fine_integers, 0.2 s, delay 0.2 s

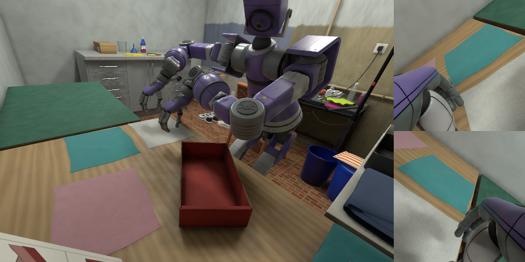R 435 -301 73, 2 0 -100, 100 2 2, 40, tips 15 19 124, 21 74 125, 4 75 125, -12 75 122. L 442 -96 72, 2 0 -100, -100 -2 -2, 40, tips 15 -19 124, 21 -74 125, 4 -75 125, -13 -75 122. Base. Camera 766 493 406, -55 -70 -46, -81 58 8
43545,-30066,7257,21856,22334,191,4012,1504,1938,12398,2119,7444,12523,391,7458,12489,-1210,7512,12166,44168,-9564,7182,-22320,21919,-254,4040,1507,-1907,12422,2056,-7425,12500,397,-7468,12507,-1282,-7491,12170,0,0,0

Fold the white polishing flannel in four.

43568,-30172,4334,21846,22410,136,4036,1530,2004,12400,2116,7451,12521,394,7464,12485,-1209,7461,12161,43419,-10265,4454,-22415,21841,-247,4024,1459,-1967,12368,2053,-7445,12503,399,-7415,12590,-1284,-7547,12165,-21,14,0
